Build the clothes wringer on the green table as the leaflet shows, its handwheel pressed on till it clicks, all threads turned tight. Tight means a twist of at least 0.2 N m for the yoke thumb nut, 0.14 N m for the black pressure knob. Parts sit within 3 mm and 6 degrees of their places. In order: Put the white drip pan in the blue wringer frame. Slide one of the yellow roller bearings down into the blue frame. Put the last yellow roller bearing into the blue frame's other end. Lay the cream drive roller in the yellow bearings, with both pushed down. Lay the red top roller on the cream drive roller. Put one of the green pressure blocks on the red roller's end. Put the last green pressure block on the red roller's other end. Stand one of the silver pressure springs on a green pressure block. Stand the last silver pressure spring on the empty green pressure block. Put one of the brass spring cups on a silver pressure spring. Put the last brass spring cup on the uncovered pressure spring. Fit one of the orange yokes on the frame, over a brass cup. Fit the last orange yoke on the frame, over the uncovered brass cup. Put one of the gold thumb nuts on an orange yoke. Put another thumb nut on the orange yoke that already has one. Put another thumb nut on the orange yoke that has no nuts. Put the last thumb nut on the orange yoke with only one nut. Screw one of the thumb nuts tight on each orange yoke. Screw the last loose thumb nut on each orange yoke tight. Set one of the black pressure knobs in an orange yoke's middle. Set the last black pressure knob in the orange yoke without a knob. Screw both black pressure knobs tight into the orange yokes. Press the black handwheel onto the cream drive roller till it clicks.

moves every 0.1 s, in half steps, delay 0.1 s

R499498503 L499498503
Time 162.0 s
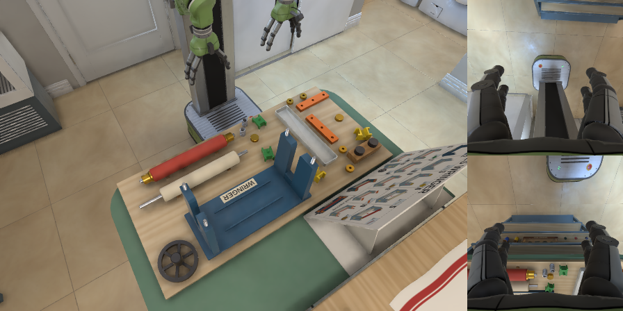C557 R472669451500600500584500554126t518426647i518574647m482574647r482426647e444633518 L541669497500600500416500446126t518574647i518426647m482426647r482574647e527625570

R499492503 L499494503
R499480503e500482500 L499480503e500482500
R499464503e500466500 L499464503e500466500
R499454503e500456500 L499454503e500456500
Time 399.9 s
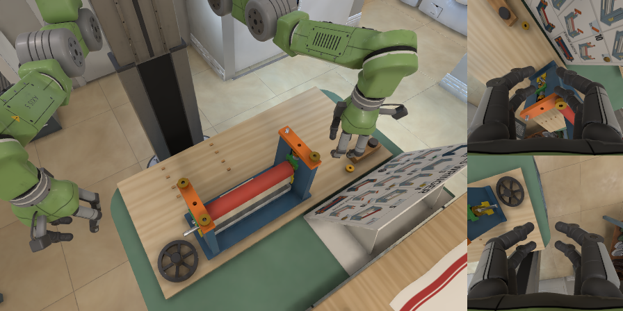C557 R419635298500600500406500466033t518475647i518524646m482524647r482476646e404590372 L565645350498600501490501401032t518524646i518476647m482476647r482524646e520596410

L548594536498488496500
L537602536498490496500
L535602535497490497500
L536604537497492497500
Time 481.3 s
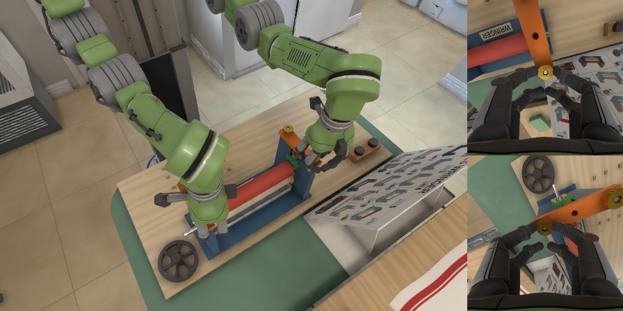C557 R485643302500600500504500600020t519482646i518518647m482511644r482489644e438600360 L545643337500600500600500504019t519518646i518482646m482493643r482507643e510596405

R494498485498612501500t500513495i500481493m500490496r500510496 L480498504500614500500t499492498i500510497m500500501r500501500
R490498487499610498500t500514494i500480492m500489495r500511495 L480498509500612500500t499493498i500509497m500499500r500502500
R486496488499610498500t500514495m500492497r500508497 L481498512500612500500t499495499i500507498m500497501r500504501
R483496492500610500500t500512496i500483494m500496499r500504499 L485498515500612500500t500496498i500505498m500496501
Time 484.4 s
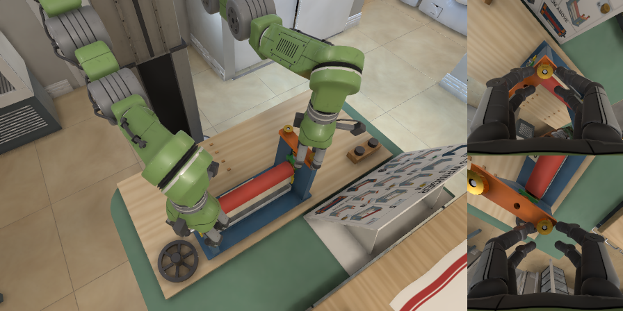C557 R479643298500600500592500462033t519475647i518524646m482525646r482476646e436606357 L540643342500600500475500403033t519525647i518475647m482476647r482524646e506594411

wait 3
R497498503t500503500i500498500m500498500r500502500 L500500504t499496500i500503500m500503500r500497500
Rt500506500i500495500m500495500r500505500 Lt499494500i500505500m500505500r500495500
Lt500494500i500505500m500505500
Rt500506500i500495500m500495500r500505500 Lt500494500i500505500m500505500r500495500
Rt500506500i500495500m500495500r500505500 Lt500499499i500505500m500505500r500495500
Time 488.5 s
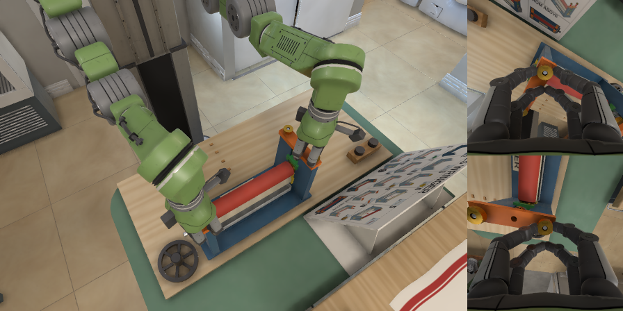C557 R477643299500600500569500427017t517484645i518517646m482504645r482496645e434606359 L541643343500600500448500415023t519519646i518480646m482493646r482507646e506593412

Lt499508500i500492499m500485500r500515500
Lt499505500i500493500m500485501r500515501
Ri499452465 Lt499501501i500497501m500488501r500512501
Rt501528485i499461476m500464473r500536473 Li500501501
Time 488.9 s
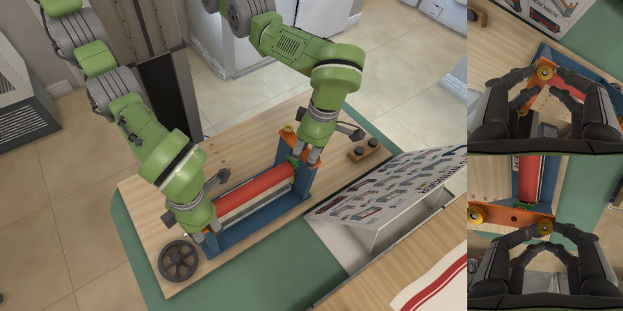C557 R477643299500600500568500427017t517484645i518517646m482504645r482496645e434605359 L541643343500600500448500415036t518526646i518474646m482480646r482520646e506593412

Rt500510496i499485494m500486493r500514493 L495498504m500497500
R497496503499504498500t500499500i500500501m500500501r500500501 L496498506t500498500i500502500m500503500r500498500
Rt500499500i500501500m500501500r500499500 Lt500494500i500505500m500505500r500496500
R497496503500504500500t501499500i500501500m500501500r500499500 Li500505500
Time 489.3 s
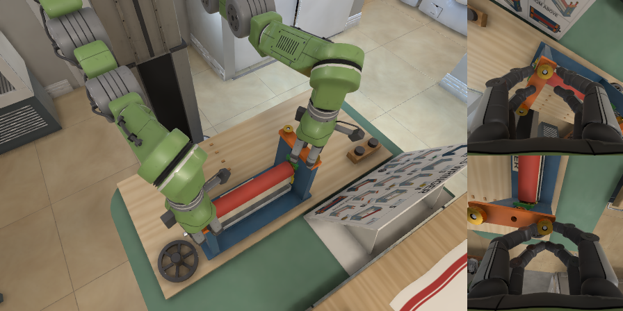C557 R477643299500600500568499426021t517482646i518518647m482506646r482494646e434606359 L540643344500600500448500415033t518524647i518475647m482478647r482523646e506593413

R497498503t500499500i500501499m500501499r500499499 Lt500494500i500505500m500505500r500496500
Rt501495500i500505500m500506500r500494500 Lt500494500i500505500m500505500r500496500
Rt501490500i500508499m500515500r500485500 Lt500494500i500505500m500505500r500496500
Rt501492500i500507500m500515501r500485501 Lt500500499i500501500m500505500r500496501
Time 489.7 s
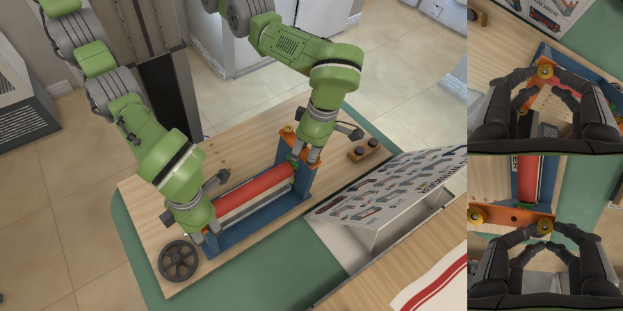C557 R477643299500600500567500425027t518479646i518522646m482510645r482491645e434606359 L540643344500600500448500415022t518518647i518480647m482484647r482518646e506593413

Rt501497500i500503500m500512501r500488501 Lm500505500r500496500
Rt500502501i500499501 Lm500505500r500495500
Lm500505500r500494500
Rm500502500r500498500 Lm500505500r500495500
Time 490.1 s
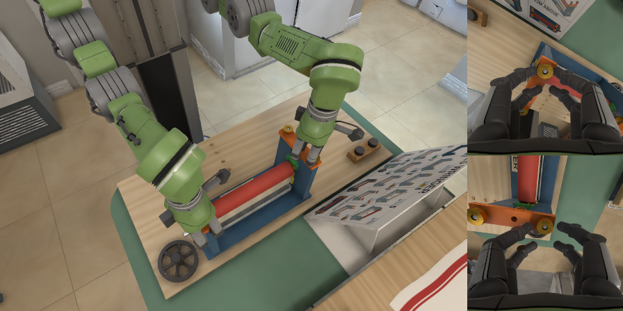C557 R477643299500600500567500425036t518474646i518526647m482523646r482477646e434606359 L540643344500600500448500415023t518519647i518480647m482489647r482513647e506593413

Rt500501500i500499500m500501500 Lm500505500r500495500
Lt501500500m500505500r500494500
hold
L499498503500502500500t500493498i500512496m500510495r500490495
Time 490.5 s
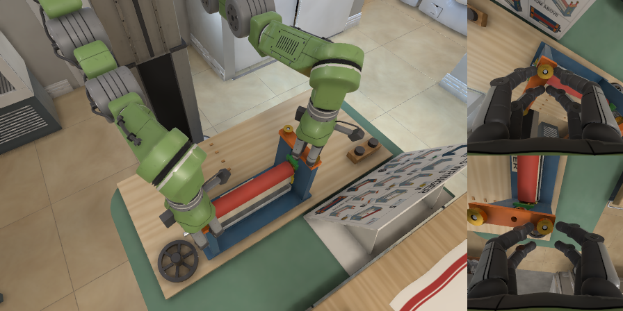C557 R477643299500600500567500426034t518475647i518525647m482524646r482476646e434606359 L540643344500600500448500415023t518519647i518480647m482494647r482508647e506593413

L499498503500508500500t500477490i500532484m500530480r500471481
L500500504500516500500t500465480i500547468m500544462r500457463
L501498506500524500500t500464477i500550463m500546458r500455459
L501498506500528500500t500464477
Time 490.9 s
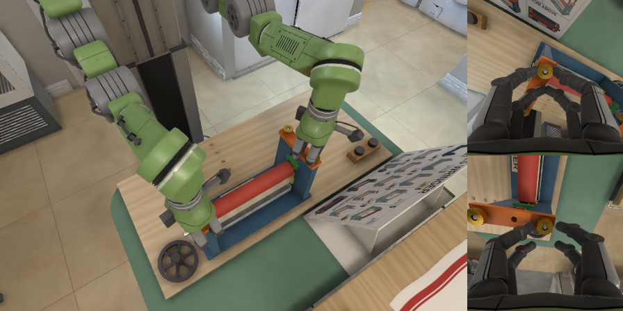C557 R477643299500600500567500426034t518475647i518525647m482524646r482475646e434606359 L540643344500600500441500419017t519516646i518483646m482496645r482505645e506593413

L501498506500526500500r500455460
L501496506500522500500
Lt499465478
hold
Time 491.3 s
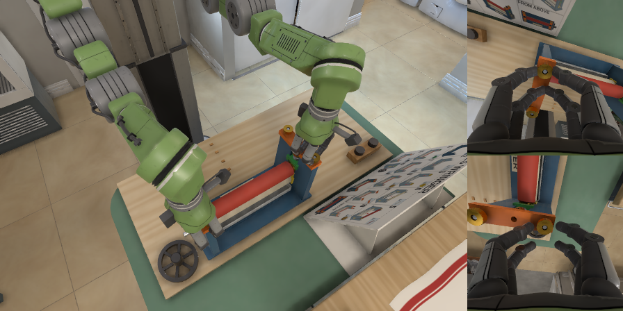C557 R477643299500600500567500426034t518475647i518525647m482524646r482475646e434606359 L541643345500600500428500431017t520516645i518483646m482496645r482505645e506592413

hold
hold
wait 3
R497486503 L500496504498510501500
R495470504500496500500t500503500i500497500m500497500r500502500 L500496504498518501500
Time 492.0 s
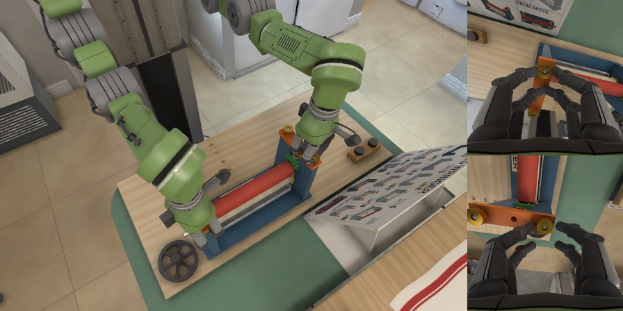C557 R477642299500600500567500426034t518475647i518525647m482524646r482475646e434605359 L541643345500600500427500432017t519516645i518483646m482496645r482505645e506592413

R488450503500478500500t500505500i500495500m500495500r500505500 L501496506500520500500
R477438503500456500500t500505500i500495500 L501496506499520498500i501549463
R468440501498438501500t500505500i500495500m500495500r500505500 L500496504i501549463
R462456503500428500500t500503499i500495499m500496499r500504499 L499496503500506500500i502549463
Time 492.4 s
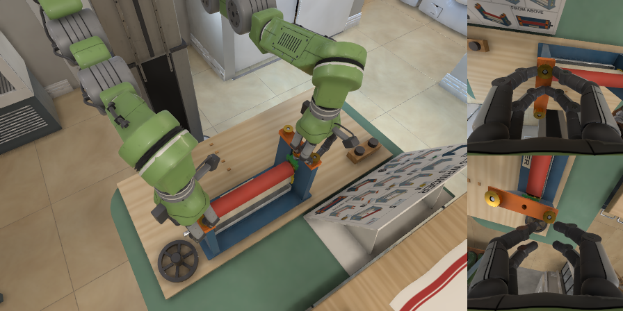C557 R473631299500600499585500447023t518481647i518520647m482520646r482480646e432597359 L541643345500600500419500441017t519516645i518483646m482496645r482505645e506591414

R462472503500422500500t500512496i500483494m500484494r500516494 Li502549463
R462482503500422500500t500502499i500496499m500497499r500503499 L499496503i502549463
R461488501500422500500t500508497i500489496m500490496r500510496 Li502549463
R463490501500422500500t500494502i500508503m500507503r500493503 Li502549463
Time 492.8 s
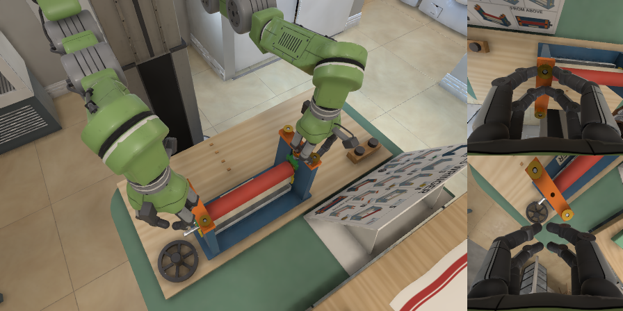C557 R465627299501600500600499501007t518487645i518511644m482511644r482488644e427591361 L541643345500600501419500441017t519516645i518483646m482496645r482505645e506591413

R461492501498420501500r500494503 Li502549463
R462494503499422503500 Li502549463
R462498503499422503500t500498501 Li502549463
R464498502500422500500 Li502549463
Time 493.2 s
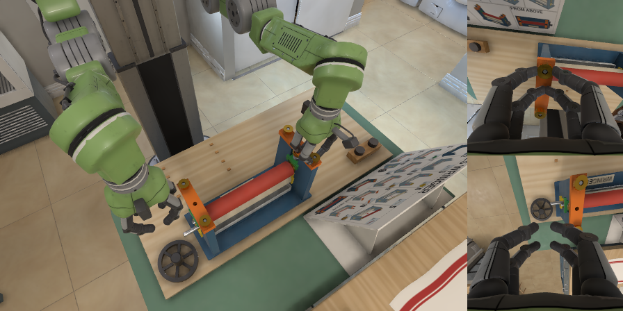C557 R458626299500600499583500556019t518483646i518517646m482516646r482483647e422588364 L541643345500600501419500441017t519516645i518483646m482496645r482505645e506591413

R462500503500422500500 Li502549463
R462500503500422500500 Li503549463
R464502502500422500500 Li503549463
R463502501498422501500 Lt498465478i503549463
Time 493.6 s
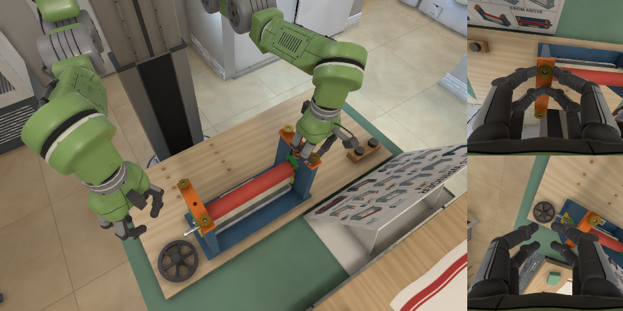C557 R450627298501600500539500592019t518483646i518517646m482517646r482483647e418586366 L541643345500600501419500441017t519516645i518483646m482496645r482505645e506591413

R463504501498422501500e485500504 Li503549463
R462506503501422502500e484508503 Li503549463
R462504503501422502500e485510500 Li503549463
R462504503500422500500e486506504 Li503549463
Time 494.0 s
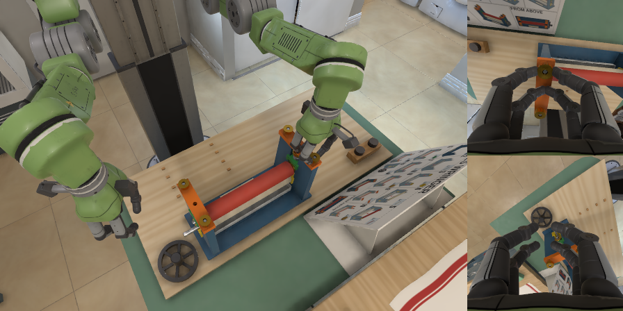C557 R442628298500600500483500599019t518483646i518517647m482517646r482483647e414586368 L541643345500600500419500441017t519516645i518483646m482496645r482505645e506591413

R464506502498422501500e486510502 Li503549463e503496497
R464506502498420501500e487514501 Li503549463e503494497
R462506503500420500500e487510501 Li503549463
R461506501500422500500e487508499 Li503549463e501494497
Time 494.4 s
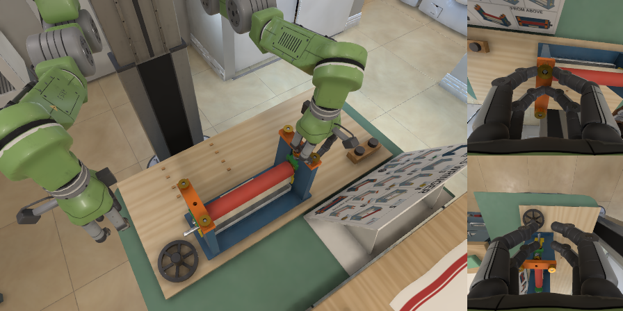C557 R434630298500600500432501573019t518483646i518517647m482517646r482483647e410589369 L541643345500600501419500441017t519516645i518483646m482496645r482505645e506591413

R464508502500422500500e487510499 Li503549463e501494497
R464508502500422500500e487512501 Li503549463e501494497
R464508502498422501500e487508501 Li503549463
R462510503498422501500 Li503549463
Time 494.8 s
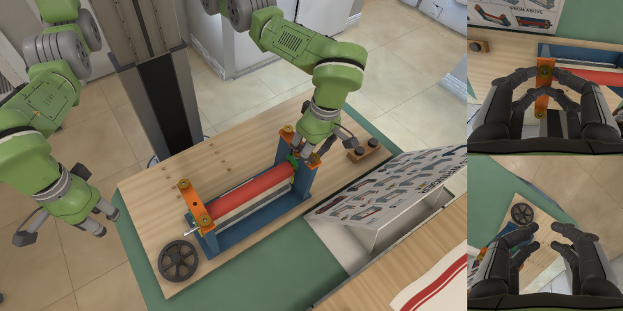C557 R427632298500600500403500525019t518483646i518517647m482517646r482483647e407591370 L541643345500600500419500441017t519516645i518483646m482496645r482505645e506590414

R464510502500422500500 Li503549463e501508497
R466510502500426500500 Li503549463
R472508501500442500500 Li504549463
R479506502500460500500 Li504549463
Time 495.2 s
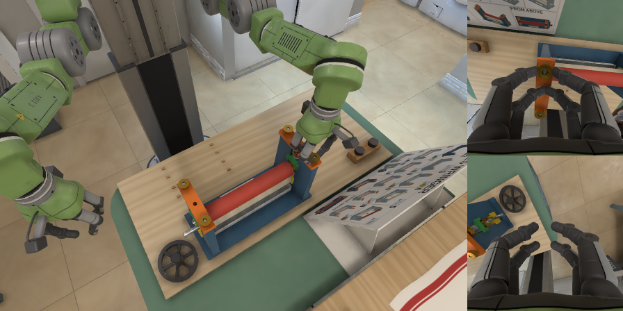C557 R420634298501600500403501474019t518483646i518517647m482517646r482483647e404589372 L541643345500600501419500441017t519516645i518483646m482496645r482505645e506591413

R491504504500480500500 Li504549463
Li504549463
R500498504 Li504549463
Li504549463
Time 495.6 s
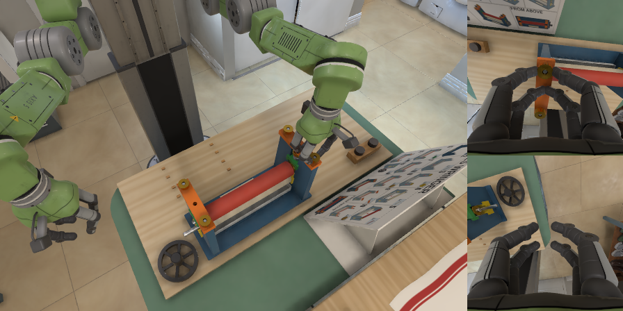C557 R419635298500600500406501465019t518483646i518517647m482517646r482483647e404589372 L541643345500600500419500441017t519516645i518483646m482496645r482505645e506591413

Li504549463
L500496504497510499500i504549463
L500496504497518499500i504549463
L501496506500520500500i504549463e503504497
L502496504500520500500i504549463
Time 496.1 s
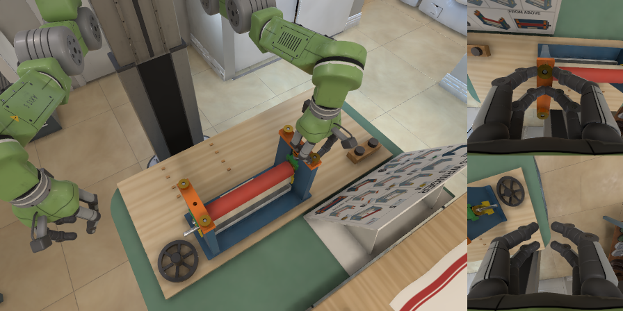C557 R419635298500600500406501466019t518483646i518517647m482517646r482483647e404589372 L542643345500600500414500449017t519516645i518483646m482496645r482505645e506591414

L502496504500514500500i504549464
Li504549463
L499496503i504549464
Li504549464
Li504549463
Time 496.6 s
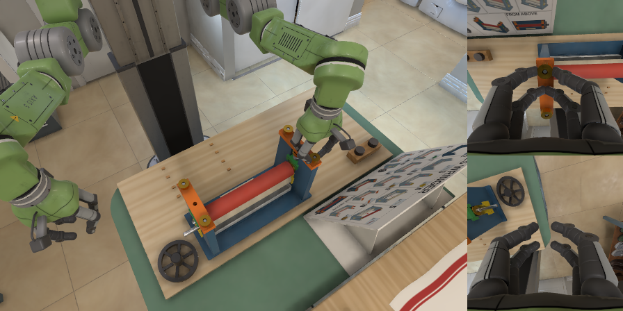C557 R419635298500600500406501466019t518483646i518517647m482517646r482483647e404589372 L542643345500600500412500453017t519516645i518483646m482496645r482505645e507592414

L500496504498512501500i504549463
L502496504498520501500i504549463
L502496504500522500500i504549464
L502496504499522498500i504549464
Li504549464
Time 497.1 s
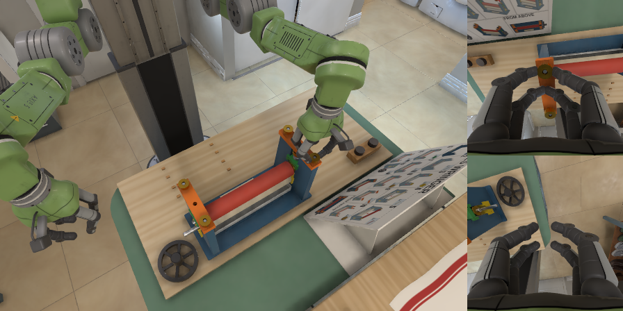C557 R419635298500600500406501466019t518483646i518517647m482517646r482483647e404589372 L542643346500600500407500463017t519516645i518483646m482496645r482505645e507591414

Li504549464
L499496503500504500500i504549464
Li505549464
Li505549464
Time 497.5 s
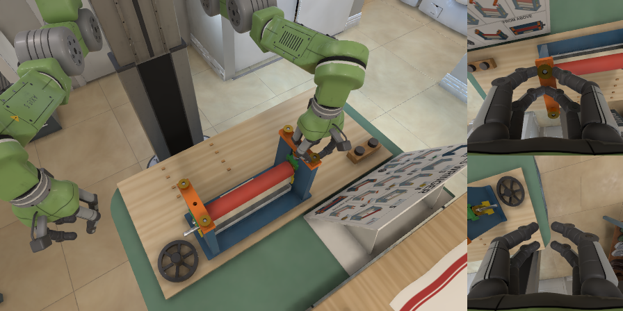C557 R419635298500600500406501466019t518483646i518517647m482517646r482483647e404589372 L543643346500600500406500467017t519516645i518483646m482496645r482505645e507591414

Lt499472485i502541476m500537472r500463473
Lt500490496i502516494m500515493r500486493
L499496503498504501500t500501500i500500501m500500501r500500501
Lt500501500i500499500m500499500r500501500
L499498503500504500500t499502499i500499499m500499499r500501499
Lt500502500i500499499m500499499r500501499
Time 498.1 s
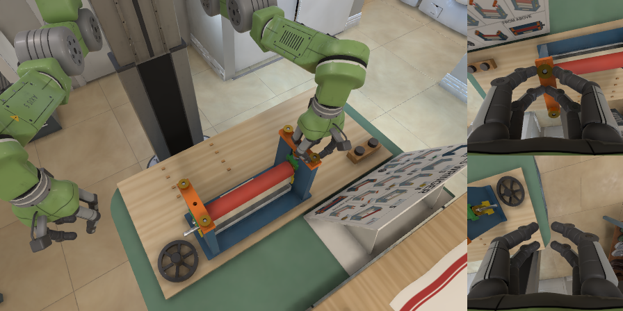C557 R419635298500600500406501466019t518483646i518517647m482517646r482483647e404589372 L543643346500600500405500468022t519518646i518480647m482494647r482508646e507590414

Lt500506500i500496499m500494499r500506499
Lt500509501i500492500m500485501r500515501
Lt499506501i500492500m500483501r500515501
Lt499502501i500496500
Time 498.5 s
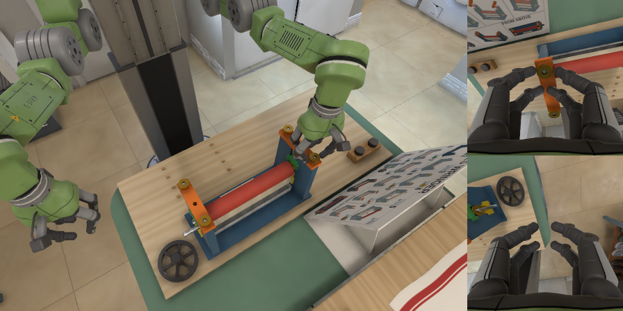C557 R419635298500600500406501466019t518483646i518517647m482517646r482483647e404589372 L542643346500600500405500469034t519525646i518475646m482486646r482516646e507590414

Lt500498500i500501500
L500500504t500498500i500503500
Lr500501500
hold
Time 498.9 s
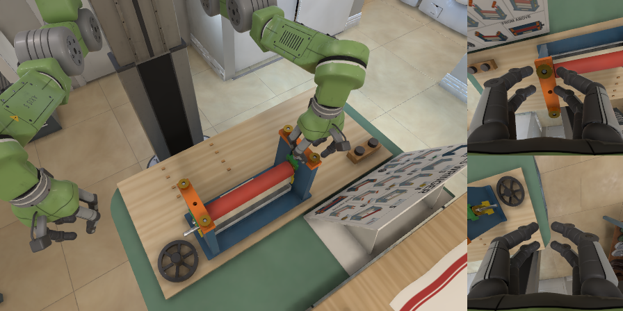C557 R419635298500600500406501466019t518483646i518517647m482517646r482483647e404589372 L542643346500600500405500469034t519524646i518474646m482476647r482524647e507591414

hold
L502486504
L504472505500498500500t500503500i500498500m500497500r500503500
L520458515498484501500t500505500i500496500m500495500r500505500
L539458529498466501500m500495500r500505500
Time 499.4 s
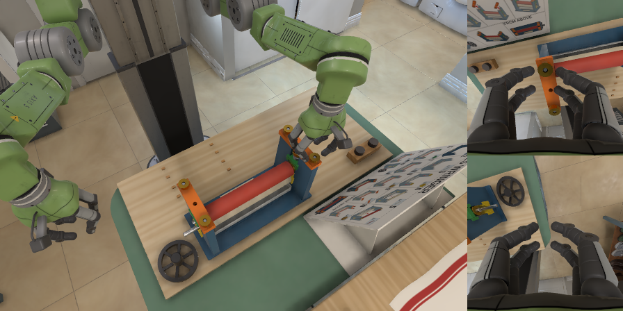C557 R419635298500600500406501466019t518483646i518517647m482517646r482483647e404589372 L543639346500600500406500467035t518526646i518474646m482475647r482525647e508588414

L562490543499446498500i500497500
L577530552499434498500
L580560555500430500500
L579568551500432500500
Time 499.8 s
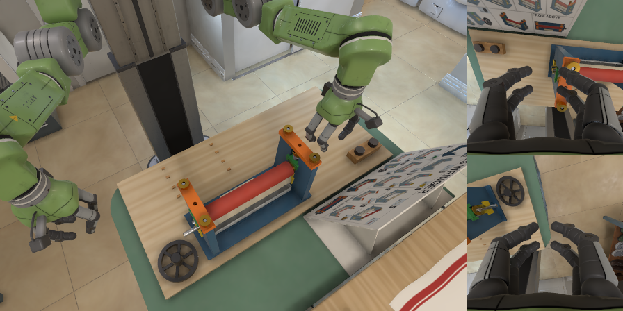C557 R419635298501600500406501466019t518483646i518517647m482517646r482483647e404589372 L557640355500600499426500432042t518529646i518471646m482471647r482529647e514593418

L574574551500434500500
L571574548500436500500
L570576546500438500500
L569578544499438498500
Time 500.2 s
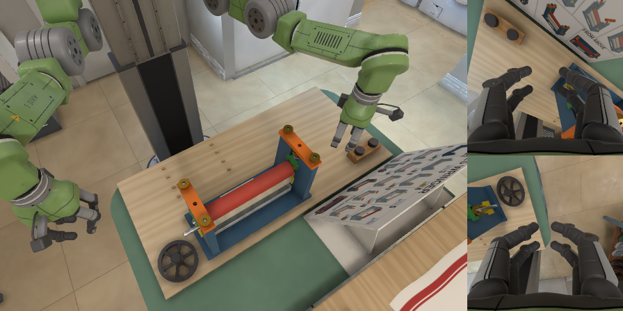C557 R419635298500600500406501466019t518483646i518517647m482517646r482483647e404589372 L573656365499600500467500406042t518529646i518471646m482471647r482529647e521602421

L565580546499440498500
L562578543499444498500
L549562533499456498500
L532542523499470498500
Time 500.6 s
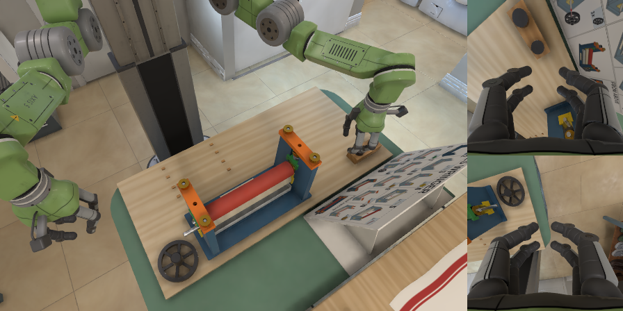C557 R419635298501600500406501466019t518483646i518517647m482517646r482483647e404589372 L587673374499600500509500400042t518529646i518471646m482471647r482529647e529607424

L516520511499484498500
hold
hold
hold
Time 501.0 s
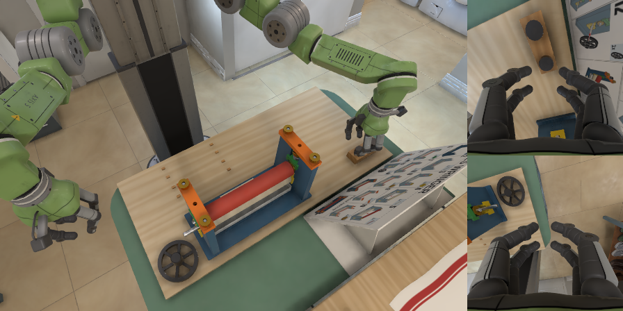C557 R419635298500600500406500466019t518483646i518517647m482517646r482483647e404589372 L590677375500600500519500402042t518529646i518471646m482471647r482529647e530608424

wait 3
L498498501
hold
L496498502
hold
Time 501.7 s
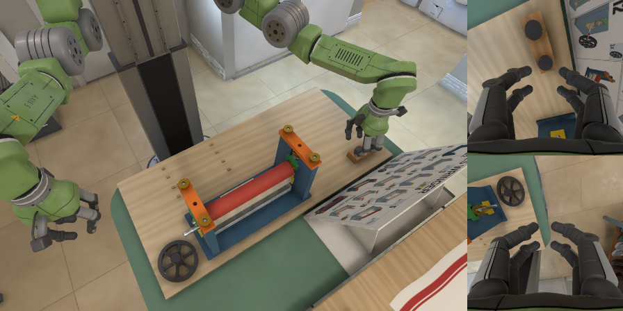C557 R419635298500600500406500466019t518483646i518517647m482517646r482483647e404589372 L590677375500600500519500402042t518529646i518471646m482471647r482529647e530608424

hold
L498510501
L497524499
L496536500
L498540501500500500500
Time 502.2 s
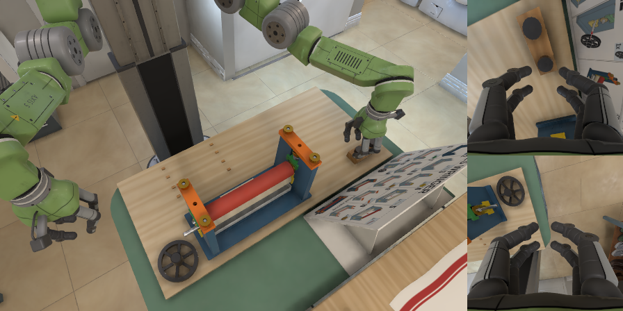C557 R419635298500600500406501466019t518483646i518517647m482517646r482483647e404589372 L590682375500600500519500402042t518529646i518471646m482471647r482529647e530609423

L499532503
L498518501t500498500i500502500m500503500r500497500
L497508503t500492500i500508500m500509500r500492500
Lt500494500i500505500m500506500r500494500
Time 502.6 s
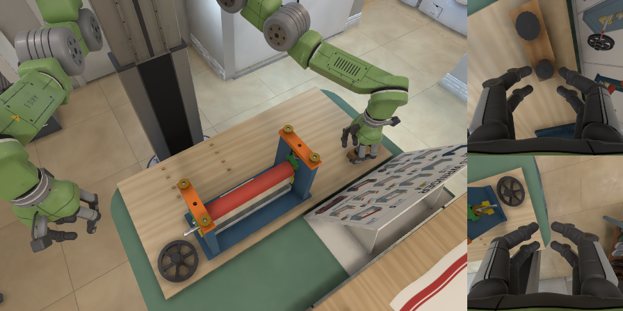C557 R419635298500600500406500466019t518483646i518517647m482517646r482483647e404589372 L590687375500600500519500402038t518527646i518473646m482473647r482527647e531610423

Lt500496499i500506499m500507498r500494499
Lt500499500i500501500m500502500r500498500
Lt500496500i500504500m500505500r500495500
Lt500497501
Lt500496500i500504500r500496500
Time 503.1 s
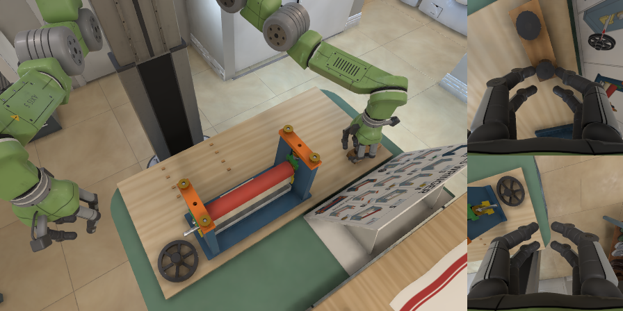C557 R419635298500600500406501466019t518483646i518517647m482517646r482483647e404589372 L590687375500600500519500402027t518521646i518478646m482480647r482521647e531610423

Lt500499500i500501500r500499500
L498496501t500496498i500506498m500506498r500495498
L498486501t500494498i500510497m500509497r500491497
L496468502
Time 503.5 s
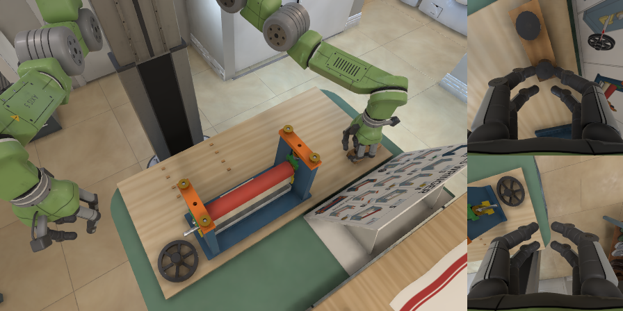C557 R419635298500600500406500466019t518483646i518517647m482517646r482483647e404589372 L590687375500600500519500402025t518520646i518479646m482484646r482517646e531610423

L494440502t500493498i500511497m500506498r500494498
L487416499m500504499r500496499
L471400493t500492498
L452398486r500499500
